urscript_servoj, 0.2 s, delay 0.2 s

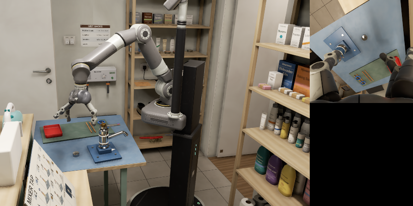R joints -51 24 9 96 -25 68 32, 361 475 213, 4 2 -100, 98 22 4, 116, tips 0 -74 176, 30 124 157, 0 66 178, -30 125 157. Torso joints 773. Base. Camera -563 1661 834, 37 -87 -33, -91 -40 5
servoj([-0.8908, 0.4276, 0.1623, 1.6809, -0.4330, 1.1839, 0.5506])
rq_move(60)
set_thumb([0.000, -0.074, 0.176])
set_index([0.030, 0.124, 0.157])
set_middle([0.000, 0.066, 0.178])
set_ring([-0.030, 0.125, 0.157])
set_torso([0.773])
set_base([0.000, 0.000, 0.0000])

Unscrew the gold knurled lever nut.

servoj([-1.0210, 0.3602, 0.0284, 1.7549, -0.3792, 1.2031, 1.2982])
rq_move(110)
set_thumb([0.000, -0.061, 0.176])
set_index([0.030, 0.125, 0.157])
set_middle([0.000, 0.046, 0.177])
set_base([0.000, 0.000, 0.0001])
